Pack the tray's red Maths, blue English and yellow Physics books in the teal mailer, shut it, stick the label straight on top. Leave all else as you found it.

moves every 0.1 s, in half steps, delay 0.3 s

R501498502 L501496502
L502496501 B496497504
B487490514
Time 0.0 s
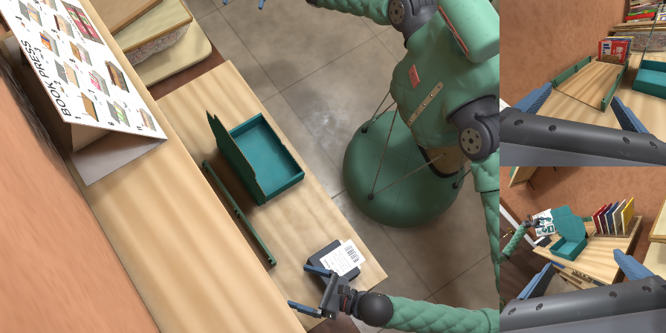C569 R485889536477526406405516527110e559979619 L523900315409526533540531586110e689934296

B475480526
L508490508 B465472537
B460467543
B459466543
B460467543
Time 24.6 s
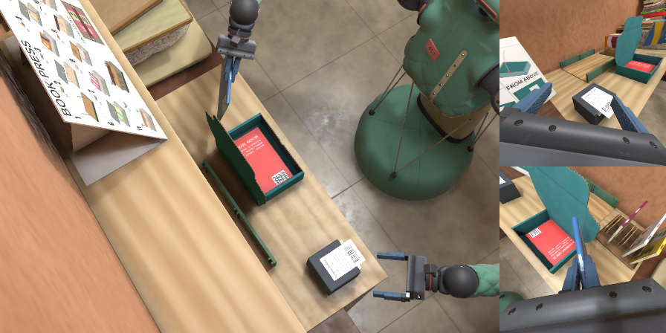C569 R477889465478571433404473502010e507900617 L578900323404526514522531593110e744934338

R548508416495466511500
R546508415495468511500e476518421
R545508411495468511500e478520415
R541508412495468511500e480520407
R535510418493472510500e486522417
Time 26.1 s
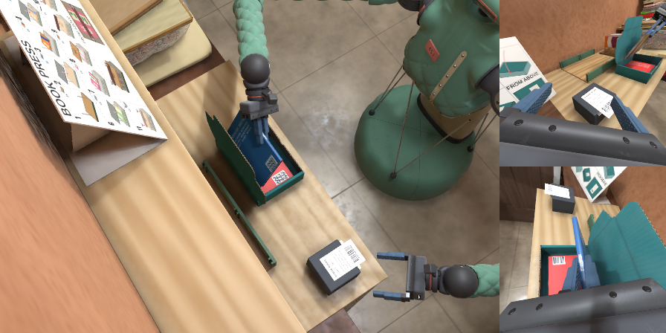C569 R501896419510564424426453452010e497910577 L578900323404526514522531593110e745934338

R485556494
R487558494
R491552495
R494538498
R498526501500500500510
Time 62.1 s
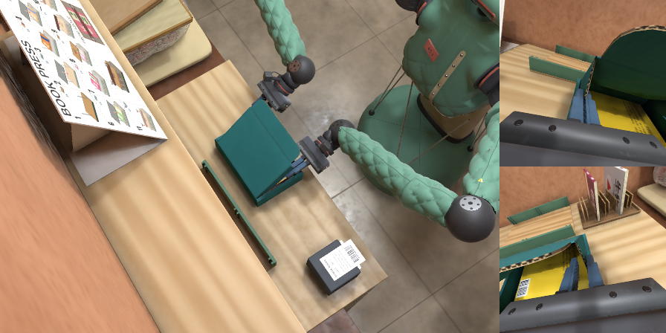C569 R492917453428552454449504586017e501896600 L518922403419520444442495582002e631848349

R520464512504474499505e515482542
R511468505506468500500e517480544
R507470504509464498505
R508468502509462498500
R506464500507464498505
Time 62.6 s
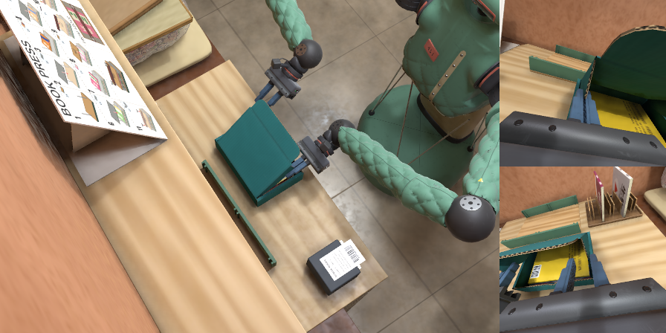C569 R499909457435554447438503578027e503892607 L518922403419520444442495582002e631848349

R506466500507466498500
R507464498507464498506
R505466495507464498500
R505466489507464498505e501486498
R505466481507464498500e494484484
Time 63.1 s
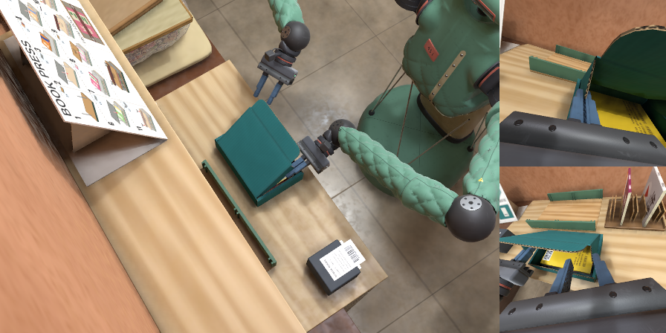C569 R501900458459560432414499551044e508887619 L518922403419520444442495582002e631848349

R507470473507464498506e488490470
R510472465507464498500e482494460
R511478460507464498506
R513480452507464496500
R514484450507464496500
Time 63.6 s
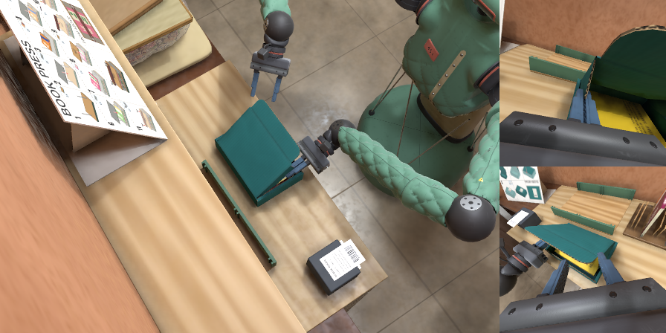C569 R501893454482565426403498523054e508883617 L518922403419520444442495582002e631848349

R515486446505464497500
R513488445505466497500
R510492443507466498500
R508496442507466498500
R508504440505464497500e480512407
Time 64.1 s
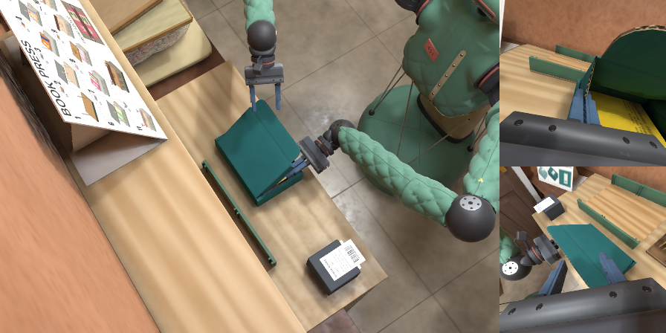C569 R504889441509570429401501489060e502883602 L518922403419520444442495582002e631848349

R508510442505464497500
R508514448504470499500
R507514458504476499500
R507510475502484499500
R504506487502492501500 L502498501
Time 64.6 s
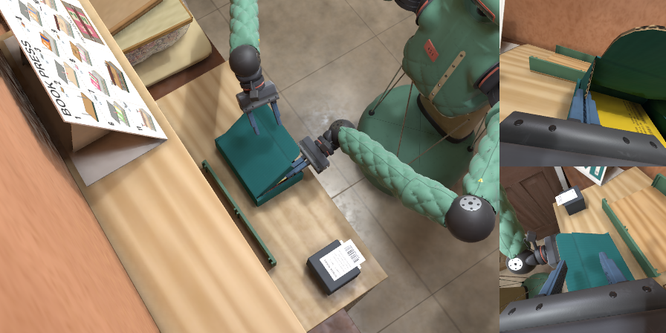C569 R506890424535573441411506454060e496885575 L518922403419520444442495582002e631848349

R504500495
hold
R502498501500500500500
R502498501
hold
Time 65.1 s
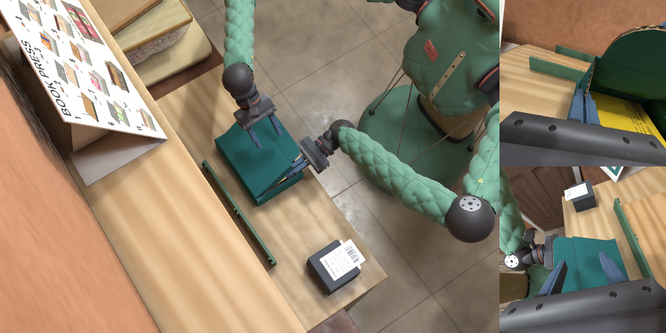C569 R506893419541574447417507445060e495886569 L518922403419520444442495582002e631848349

R506502502499500502500
R511508505
R516516511499498502500
R520522512
R518522511
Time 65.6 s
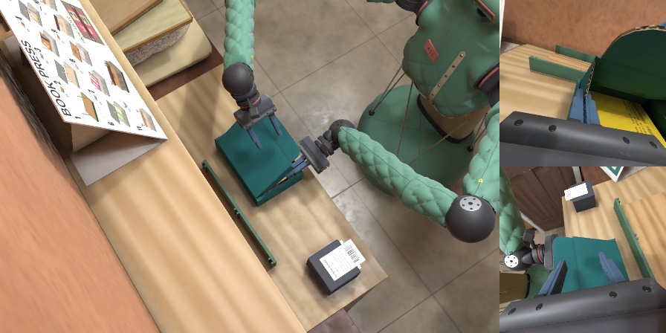C569 R506893419541574447417507445060e495886569 L518922403419520444442495582002e631848349

R516522509
R514524508500500500503
R513526506500500500503
R509530505499498502503
R504530501
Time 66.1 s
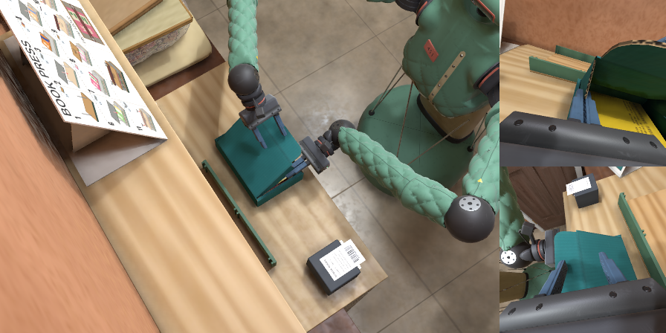C569 R510899422541574447417506445060e495889573 L518922403419519444442495582002e631848349

R499530498
R493528494
R488528490e498508485
R484524489e498508483
R488516492
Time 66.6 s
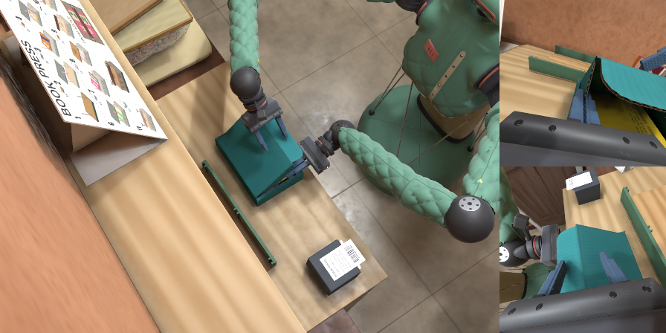C569 R511905422541574446417506444063e495893574 L518923403419519445443495582002e631848349

R493510496 L502496499500498500510
R504500501 L502496499500498500508
R511492505 L502496501501500498505
R513490506 L507496504
R508494502 L514494508
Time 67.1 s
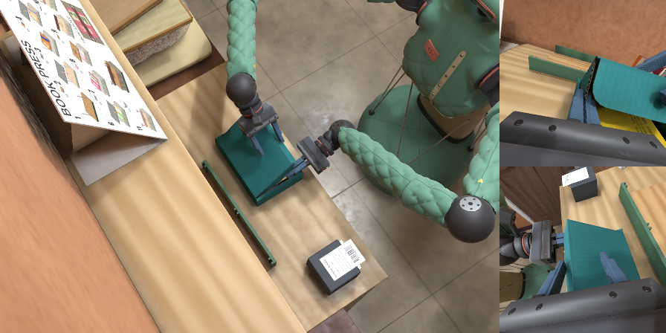C569 R508909421542574447417506444063e495894573 L518922403419520444443495582008e631848349

L534490520e498500501
R502498499 L552488529502500499500e504494501
L558490516505500491500e524490490
L550498493509502484500e545490479
L532514482511504474500
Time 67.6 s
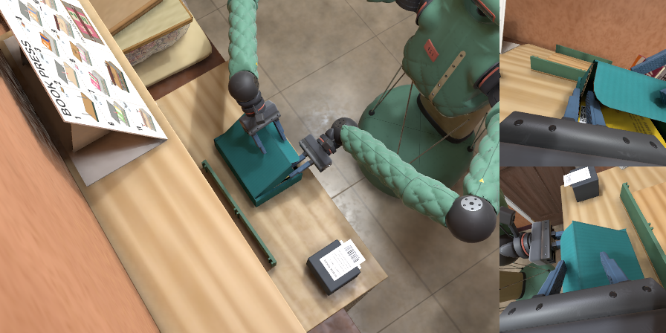C569 R510908422541574447417506444063e495893574 L521921405419521445443495582013e632847349

L512528480514504471500
L499534487513504477500
L497532495509504484500e499510496
R502504499499502504500 L501522498
R502512501496502507500 L502508501501500498500
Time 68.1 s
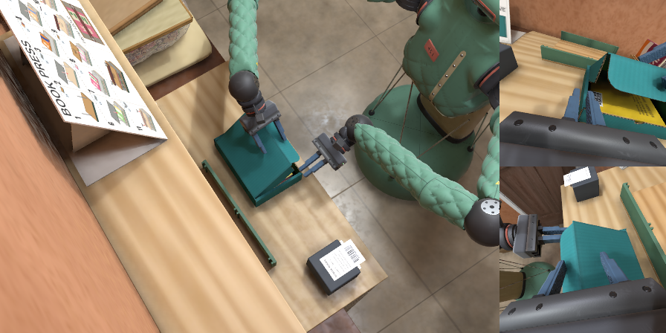C569 R510908422541574447417506444063e495893574 L531925404424541449444498583013e642844344

R501522498492500512500
R499530498489500518500
R500532500486500521500 L502502501501500498500
R502532501486500521500
R501524502489500518500
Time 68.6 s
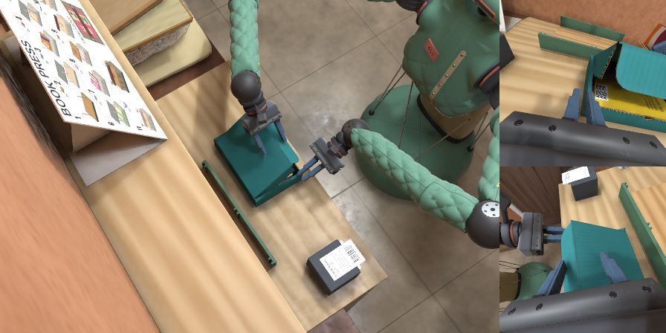C569 R510911422537574444417499444063e496895577 L531929404426546451445499583013e642845344

R502516501492500514500
hold
R500502500
hold
hold
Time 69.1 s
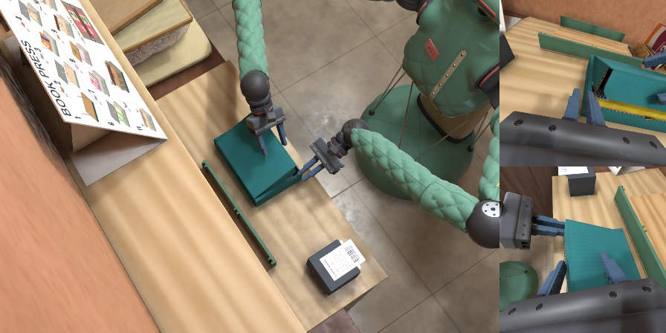C569 R511917422527573437419483445064e496898581 L531929404426546451445499583013e642845344

R496504499499502504500
R492510498496502507500
R496518501492502514500 L502504499
R499524504488502520500
R503526505491502516500
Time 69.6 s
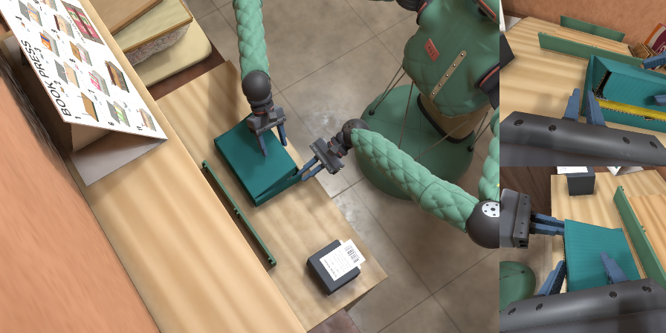C569 R510919422525572436419480446064e497899582 L531929404426546451445499583013e642845344

R505524504496500507500
R505516504506500493500
R507508504514500481500
R509506505518500474497
R509510505520500472500e495506472
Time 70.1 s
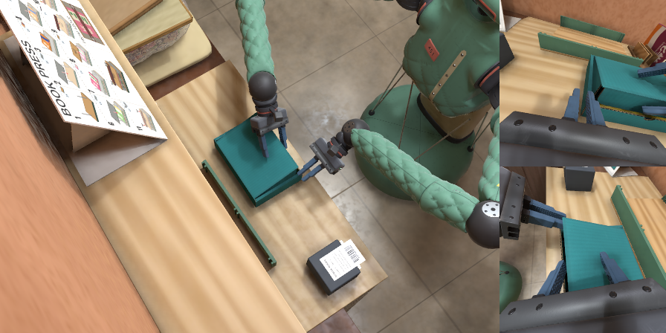C569 R511925423520571433420473447064e497901585 L531929404426546451445499584013e642845344

R511516505521500470500e495506472
R513516504520500472500
R512514503517500478500
R510512503511500482500
R508508502
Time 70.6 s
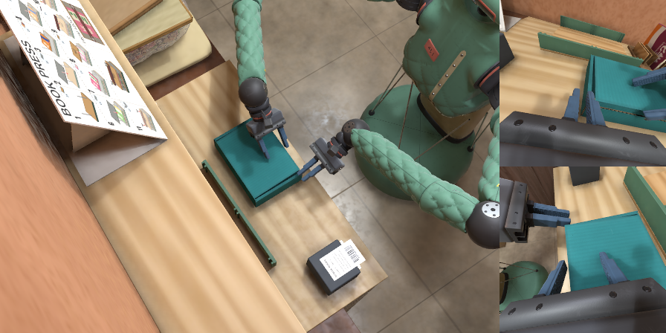C569 R513928425538574445416502445062e496902580 L531929404426546452445499584013e642845344

hold
hold
R506496500 L504496499
R504488501502500499495 L504488499499500498503
R493476502 L510476492495502496500e513484499
R478464504499500502483 L516466486491506493508e525472499
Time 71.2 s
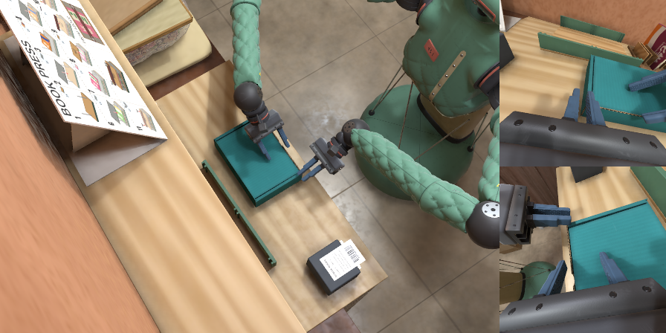C569 R514929425543573447417510446062e496903579 L531929404426546452445499584013e642845344

R462464508499498504500 L524466473486510490500e540468497
R445470512499500504485 L530472465479514486506e550470493
R436478513496500505500 L534482460476518483500e556488484
R430478514496500507486 L537486456476518481506e565520468
R428480513496500507500 L538492452476518481500e570548457
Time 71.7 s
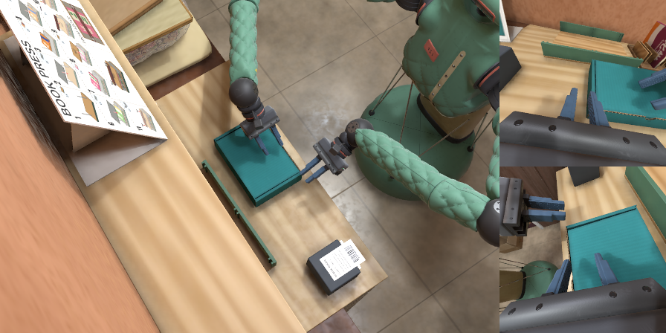C569 R509923426543574448417509445044e496901579 L534923400426547452449507586021e649839344

R430480512496500505492 L538494452474518482507e570554457
R437480512496500505500 L539494455474518482500e567542467
R442482513498502506495 L539494455474520480506e571546470
R460486510499502504500 L537494456474520482500e571554470
R478492506499500502500 L537496456474518482506e565548474
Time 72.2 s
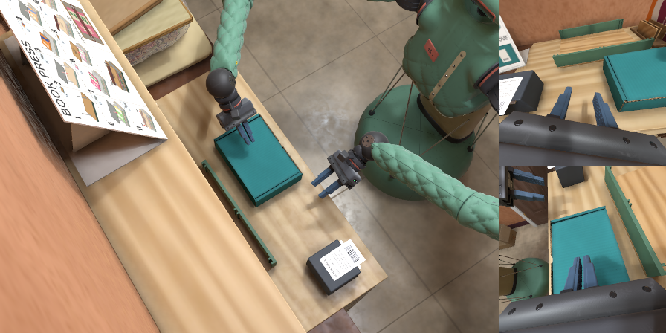C569 R490918430539574445417503445004e496899581 L543920389426548453467535588040e668843336

R491496502499500502500 L538496454474518480500e566546479
L538494454474518482504e564534487
L539496455474518482500e565528491
L537494456474518482500e563536490
L537496456474518480500e560540492
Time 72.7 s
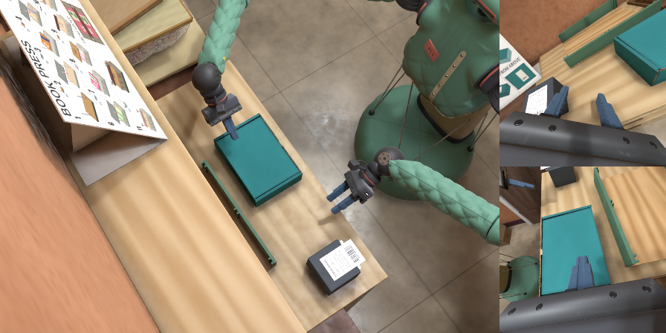C569 R480916432537574444416500445000e496898581 L554920375427551455494562578056e694856328

L537496456474518480500e560542494
L538496454474520480500
L537496456474518482503
L536494458474518482500e551530502
L537494456474518480500e553536502
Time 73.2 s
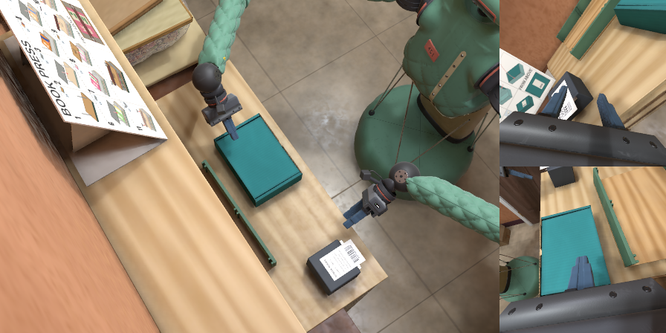C569 R480916432536574444416500445000e496898581 L564919363428553455519578560056e714866327

L532496461478516483500e547524503
R499498502 L527496468481514486500e534512505
L520494479486510490500
L511494489491506495500
hold
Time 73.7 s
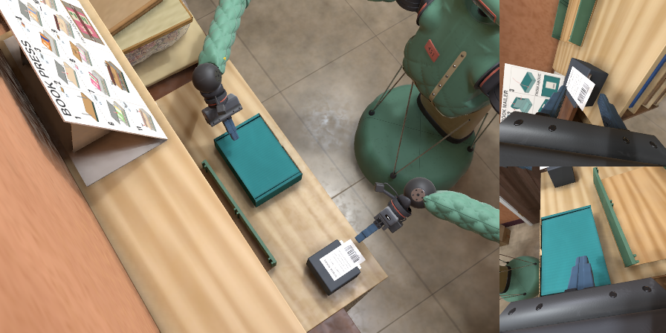C569 R480916431536575444416500445000e496898581 L572919352429554455539584538059e727872328

hold
hold
hold
hold
R501498504 L501496504
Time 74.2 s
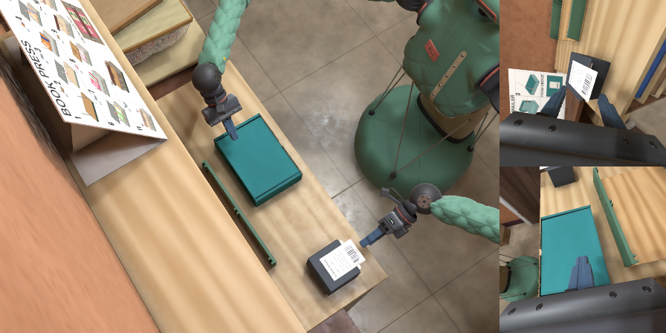C569 R480916431536575444416500445000e496898581 L575918348429554454545584530059e732874329

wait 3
L492502500499500498500
L483508493
L472516488
L467520483501500498494
L471518484
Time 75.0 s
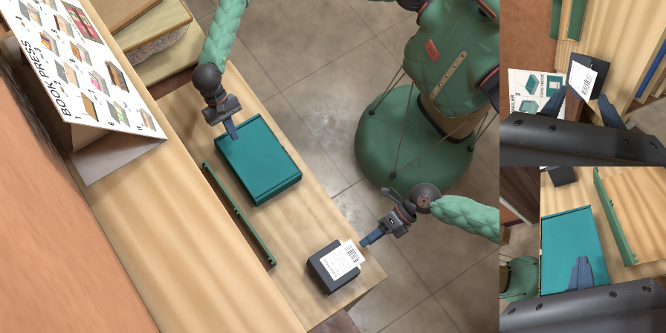C569 R480916432536575444416500445000e496898581 L574919348430554454545584529059e729873328

R501496504 L480512488
L491504495e476492497
hold
L501496502
L501496502500500500477
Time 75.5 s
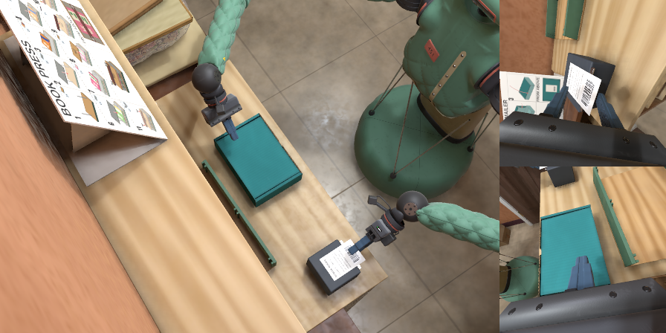C569 R479916432536575444416500445000e496898581 L567924344430555454546583530053e723872327

hold
L499496502
hold
L499498502499500502478
hold
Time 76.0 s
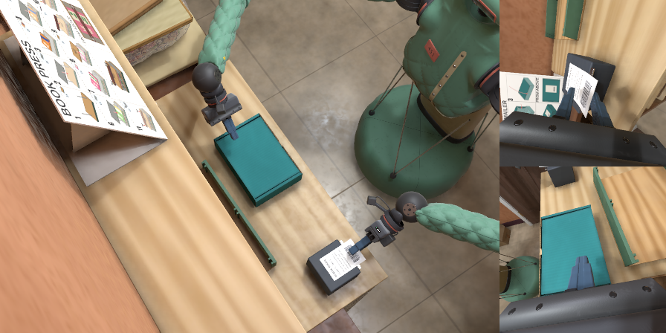C569 R480916432536574444416500445000e496898581 L567924344430555454546583530030e723871327

L499496502
hold
L501496502498500499494
hold
hold
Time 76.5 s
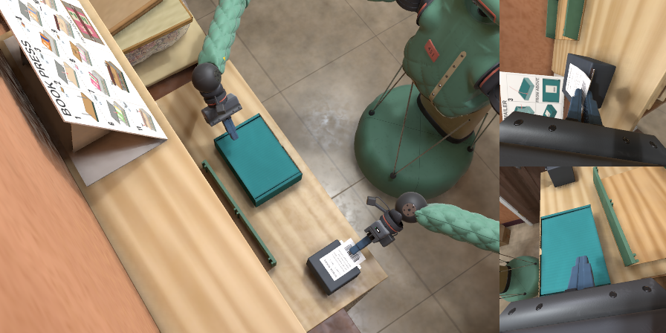C569 R479916432536575444416500445000e496898581 L567925344430555454546584530007e723871327

hold
hold
hold
L499486502
L499472504
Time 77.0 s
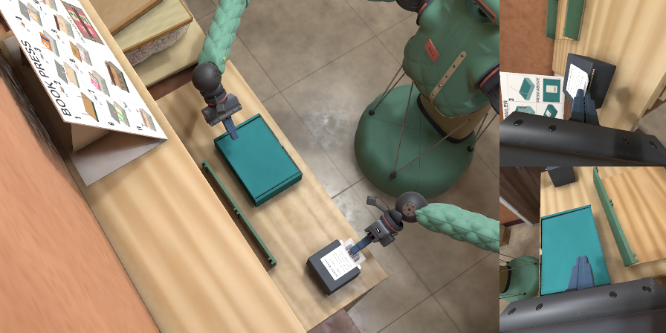C569 R480916432536574444416500445000e496898582 L567924344430554454546584529000e723871327

L496452507
L492438512e483470502
L486432521e472458503
L474434532500500500500
L459450551
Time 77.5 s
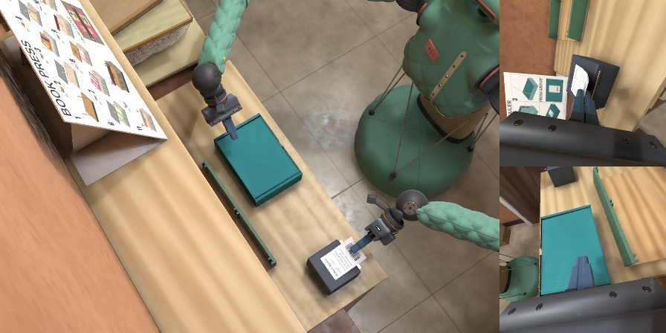C569 R480916432536575444416500445000e496898582 L566919344430555454546584529000e723870327

L446468566
L439482579e387450504
L433490585e377448510
R501496502 L431494591e370456514
L431500591e369464518
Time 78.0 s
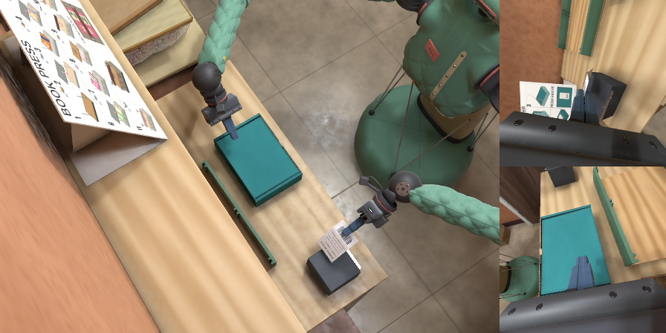C569 R479916432536574444416500445000e496898582 L557906354430555454546584529000e710859328

L429500590e369470522
L430502587e372476529
L432502587e374480534
L432502589502502501500e374484542
L432504587e379488545
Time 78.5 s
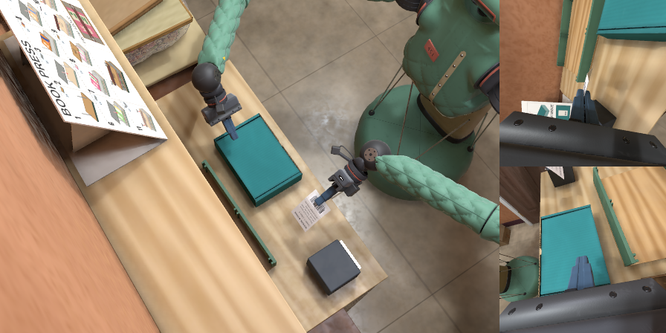C569 R479916432537574444416500445000e496898581 L538905377430555454546584529000e678847332

L433502585e383494548
L432502589e381498554
L433502585e391502555
L433500583499502502500e397502559
L442502573
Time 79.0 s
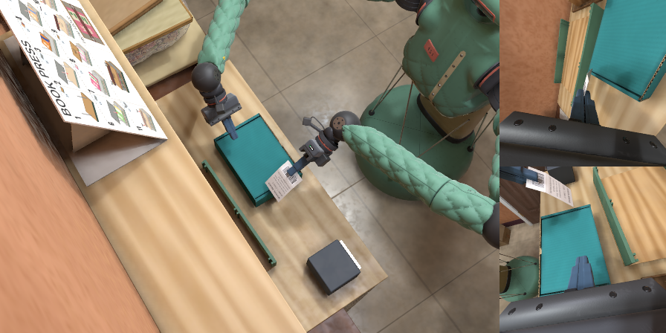C569 R479916432537574444416500445000e496898582 L519907401430555455546583530000e646841344

L454502560
L470500541
L483496522
hold
hold
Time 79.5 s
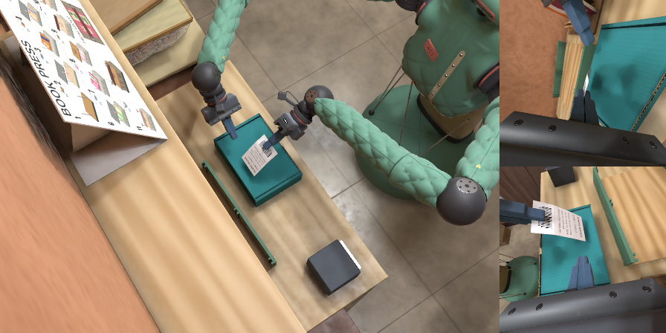C569 R479916432537574444416500445000e496898581 L501909423429555455546584529000e621840359

hold
L502498501
hold
hold
hold
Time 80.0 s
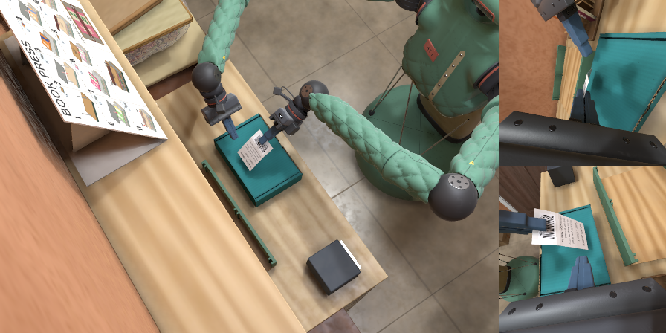C569 R479916432536574444416500445000e496898582 L499908425429555455546584529000e620840360

L505496497
L505496495
hold
hold
hold
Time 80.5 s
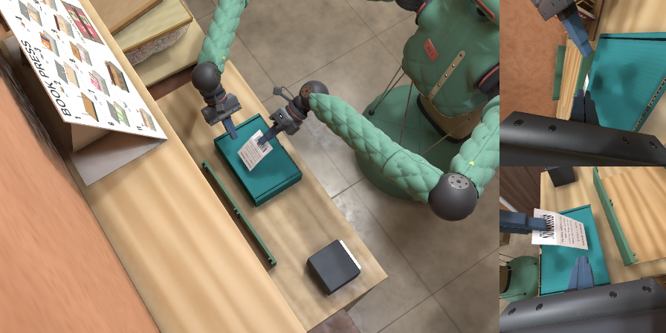C569 R479916432537574444416500445000e496898582 L500908425429555455546584529000e620840360

L502506501
L502516501500498500500
R505498497 L501528502e477520508
R508500494 L501534504499498502500
R516508481 L506532508
R524516467 L514530510
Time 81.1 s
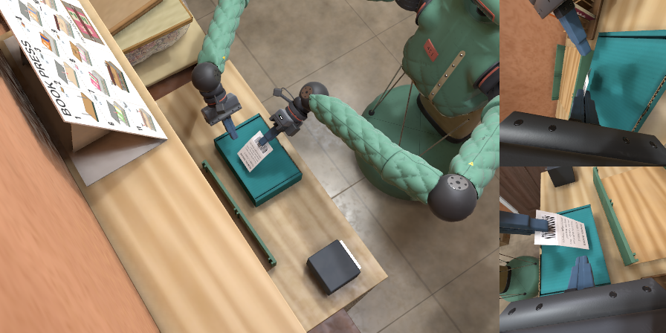C569 R479916432537574444416500445000e496898582 L500910425429555455546584529000e619841360

R530520460 L516526509
R532520461 L516528509
R532522461 L514528508
R530522460 L511528505
R523524469498500499500 L509526505e487520503
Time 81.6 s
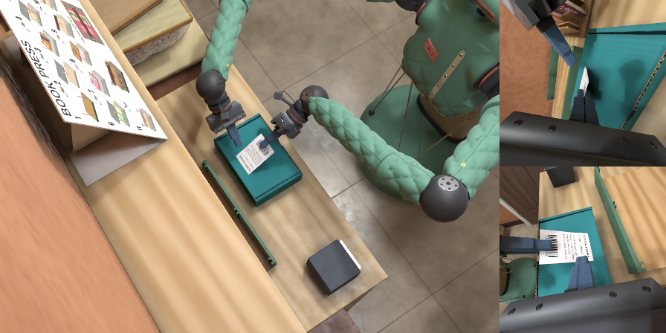C569 R483920426537574444416500445000e496899577 L501920426429554454545584530000e616845361

R516524480e500518479 L508522502
R509522490e499512481 L503512503
R505518495 L504504501500500500510
R504512499 L504496501500500500508
R504504501 L504494501500500500508
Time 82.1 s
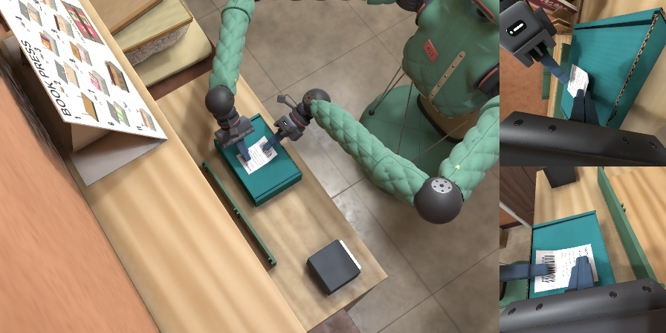C569 R489927418537574444416500445000e495903571 L503928428430554454545584530000e613849361

L502494499
hold
L502494499
L508492502
L518484509
